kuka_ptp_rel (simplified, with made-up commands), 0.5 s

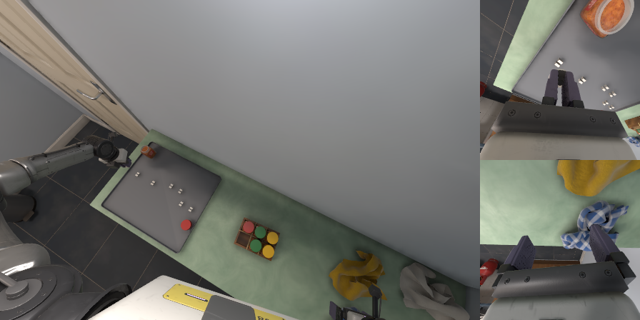R joints -6 91 -82 136 2 -45 88, 50 -400 169, 0 0 -100, 0 -100 0, 94. L joints 36 75 -80 78 85 -46 21, 350 606 118, -1 0 -100, 30 -95 0, 11. Torso joints 580. Base. Head 15 69. Camera 214 14 884, 35 9 -93, 26 -97 0

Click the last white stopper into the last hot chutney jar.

R: PTP_REL {A1 -0.04, A2 -0.09, A3 -0.04, A4 -0.13, A5 -0.08, A6 0.03, A7 0.04}
L: PTP_REL {A1 9.65, A2 -8.88, A3 0.45, A4 -9.96, A5 -0.07, A6 -9.29, A7 9.91}
L: GRIP(0.1)
